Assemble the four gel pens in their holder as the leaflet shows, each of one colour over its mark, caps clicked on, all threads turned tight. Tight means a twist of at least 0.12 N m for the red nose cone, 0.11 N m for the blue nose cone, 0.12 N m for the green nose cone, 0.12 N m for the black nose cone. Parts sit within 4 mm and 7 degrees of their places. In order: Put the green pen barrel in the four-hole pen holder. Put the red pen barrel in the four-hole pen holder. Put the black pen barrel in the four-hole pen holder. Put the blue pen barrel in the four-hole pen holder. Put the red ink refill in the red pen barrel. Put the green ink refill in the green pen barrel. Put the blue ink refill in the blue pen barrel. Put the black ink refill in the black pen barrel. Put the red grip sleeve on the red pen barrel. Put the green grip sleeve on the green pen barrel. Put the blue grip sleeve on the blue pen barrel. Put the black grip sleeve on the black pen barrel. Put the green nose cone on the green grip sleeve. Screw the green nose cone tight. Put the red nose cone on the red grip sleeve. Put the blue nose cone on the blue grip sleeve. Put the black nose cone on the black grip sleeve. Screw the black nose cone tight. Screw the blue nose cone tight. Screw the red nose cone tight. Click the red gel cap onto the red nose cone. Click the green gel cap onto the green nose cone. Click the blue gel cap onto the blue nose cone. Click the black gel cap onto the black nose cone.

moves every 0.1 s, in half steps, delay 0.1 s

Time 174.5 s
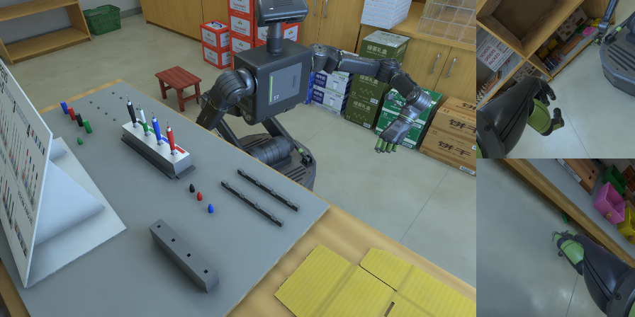C541 R460829488517597518432525431000t549590590i529623614m505561614r487568616l472580604e450713534 L636701485500600500580501560009t517470606i518436608m506457574r490460566l478461560e659660572

Ri500493503l505490467
Rm500500494r500500493l504501491
Rt501498501m500500498r500501495l502501496
Rt502495505i498498501
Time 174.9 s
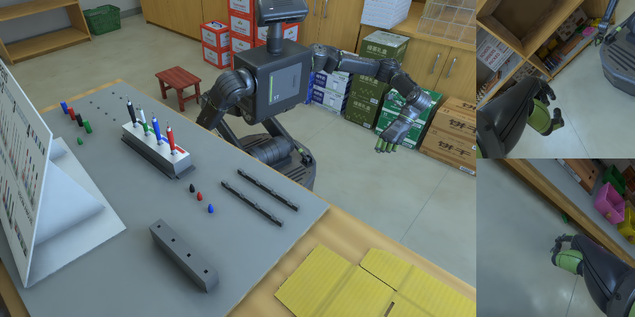C541 R460829488517597518432525431000t533580594i529612620m506540566r490537563l477536558e450713534 L636701485500600500580501560009t517470606i518436608m506457574r490460566l478461560e659660572

Rt500476521i494498502m500501502r500501499l500500498
Rt493451531i492496503m500501505r500500501l500500501
Rt486431525i490496502m501502508r500502505
Rt486440510m501502507r500501504l501502503
